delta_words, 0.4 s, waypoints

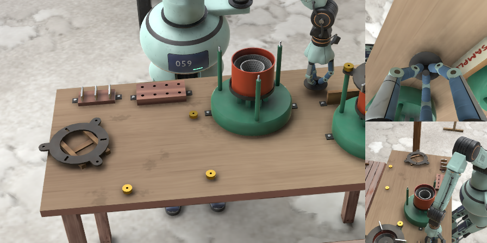R 384 1240 1609, -1 100 0, 24 0 -97, 11, tips 0 -14 146, 12 7 146, -11 7 146. Base. Camera 1289, -3 66 75, 100 5 0

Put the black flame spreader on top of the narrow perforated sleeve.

R left 7 up 95 near 2 close 11t500512494i485492491m516491491 B500500500
